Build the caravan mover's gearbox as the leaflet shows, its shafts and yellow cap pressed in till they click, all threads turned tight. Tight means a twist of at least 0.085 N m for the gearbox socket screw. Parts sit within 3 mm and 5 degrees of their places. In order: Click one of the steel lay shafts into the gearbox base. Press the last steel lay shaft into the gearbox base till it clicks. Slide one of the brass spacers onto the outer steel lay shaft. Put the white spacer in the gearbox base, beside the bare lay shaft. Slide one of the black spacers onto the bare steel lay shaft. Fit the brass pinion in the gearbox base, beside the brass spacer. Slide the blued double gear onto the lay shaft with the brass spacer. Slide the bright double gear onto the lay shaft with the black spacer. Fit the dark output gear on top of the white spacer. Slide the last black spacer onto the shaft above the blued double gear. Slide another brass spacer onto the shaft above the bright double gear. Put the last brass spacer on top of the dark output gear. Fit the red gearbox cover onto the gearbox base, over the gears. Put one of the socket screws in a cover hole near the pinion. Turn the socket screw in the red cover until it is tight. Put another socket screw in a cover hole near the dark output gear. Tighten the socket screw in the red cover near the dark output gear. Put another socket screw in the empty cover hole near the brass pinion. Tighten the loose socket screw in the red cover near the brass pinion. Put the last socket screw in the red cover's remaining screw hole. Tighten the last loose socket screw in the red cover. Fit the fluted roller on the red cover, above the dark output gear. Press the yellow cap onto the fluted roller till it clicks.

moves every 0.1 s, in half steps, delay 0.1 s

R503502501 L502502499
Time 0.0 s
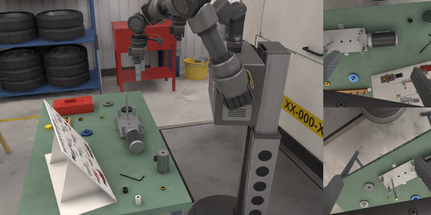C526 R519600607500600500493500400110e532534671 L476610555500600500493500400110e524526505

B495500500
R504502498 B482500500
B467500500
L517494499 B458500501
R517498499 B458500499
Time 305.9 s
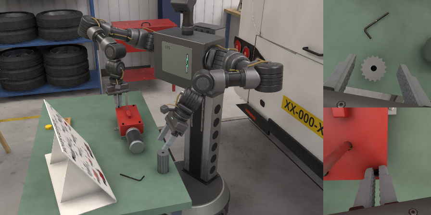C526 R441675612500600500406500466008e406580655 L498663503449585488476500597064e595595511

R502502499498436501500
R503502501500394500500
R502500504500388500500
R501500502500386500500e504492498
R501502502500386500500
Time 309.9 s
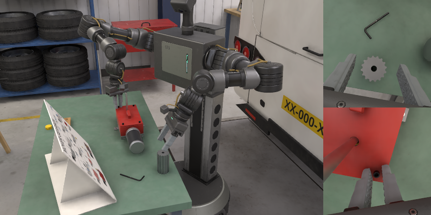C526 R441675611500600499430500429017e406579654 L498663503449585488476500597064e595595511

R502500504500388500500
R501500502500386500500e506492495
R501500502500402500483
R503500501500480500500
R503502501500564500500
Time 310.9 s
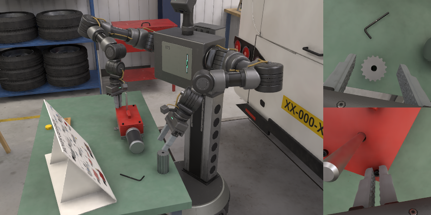C526 R441675612500600500428500431008e406579655 L498663503449585488476500597064e595595511

R501502502500598500510e500508496
R501502502500522500509
R501502502500438500500
R503502501500396500500
R503502501498388501500e504492498
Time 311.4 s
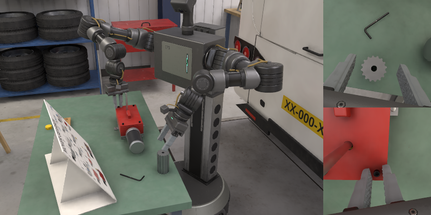C526 R441675612500600500416500445017e406580655 L498663503449585488476500597064e595595511

R503502501498386501500
R501500502500386500500
R501500502500386500500
R501500502500394500500
R501500502500434500500e506494495
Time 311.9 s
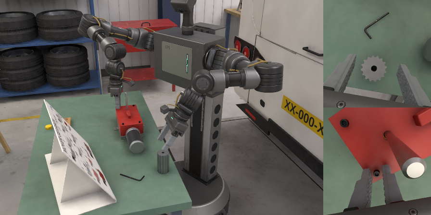C526 R441675612500600500505500400017e406578655 L498663503449585488476500597064e595595511

R503500501500476500500
hold
hold
R501502502500546500483
R501502502500594500500
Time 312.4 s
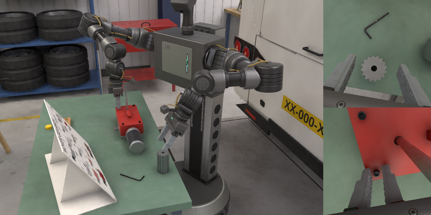C526 R441675612500600500521500402017e407577654 L498663503449585488476500597064e595595511

R501502502500612500500
R501502502500614500500e497510499
R503502501500612500500
R503502501500612500500
R502502499500614500500
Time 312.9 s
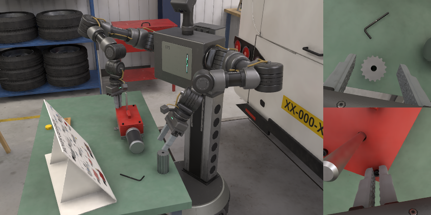C526 R441675612500600500428500431008e406579655 L498663503449585488476500597064e595595511

R502502499500598500510e498508496
R502502499500522500509
R502502499500438500500
R501502502500396500500
R502500504498386501500
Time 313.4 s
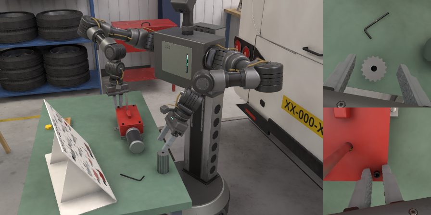C526 R441676611500600500416500445017e406580654 L498663503449585488476500597064e595595511

R502500504498386501500e507492497
R502500504500388500500
R503500501500388500500
R502502499500402500483
R501502502500478500500
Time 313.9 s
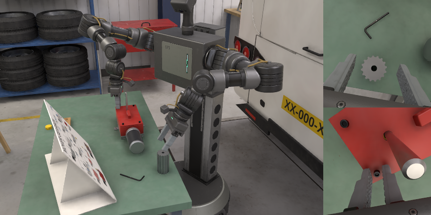C526 R441675612500600500504500400017e407578654 L498663503449585488476500597064e595595511

R501500502500564500500e499504498
R501500502500606500500
R503500501500612500500
R503500501500614500500e499508498
R503500501500612500500
